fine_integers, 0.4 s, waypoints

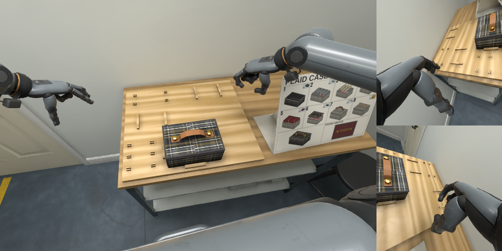R 528 -328 211, 0 0 -100, 76 65 0, 21, tips 17 20 108, 26 72 109, 6 44 74, -13 40 66. L 575 273 198, -7 -4 -100, -67 75 2, 96, tips 17 13 122, 29 -106 123, 6 -107 125, -13 -40 66. Base. Head -13 55. Camera 121 -16 652, 56 -13 -82, -22 -98 0
52776,-32798,21104,13184,28499,47,2121,1741,2031,10802,2630,7247,10945,560,4355,7443,-1308,3983,6621,57453,27288,19832,10928,-28621,121,9600,1723,1331,12159,2910,-10637,12334,560,-10719,12482,-1312,-4035,6637,0,0,0,-2221,9602

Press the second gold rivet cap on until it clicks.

done
